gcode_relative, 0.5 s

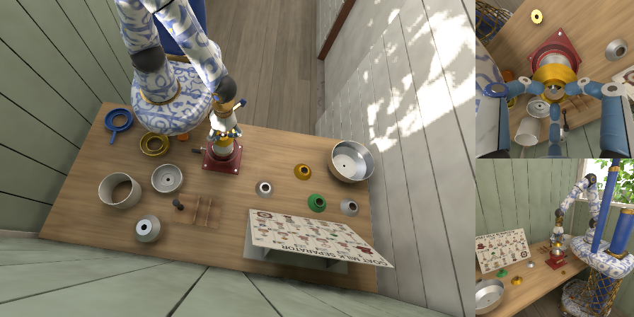R 214 285 224, 0 0 -100, 92 40 0, 35, tips 0 -26 133, 22 12 132, -22 13 132. Base. Camera 606 359 942, -39 -1 -92, -16 99 6

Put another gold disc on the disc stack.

G91 G1 X0.3 Y-0.8 Z-53.8 A0.0 B0.0 C0.0 S20.4
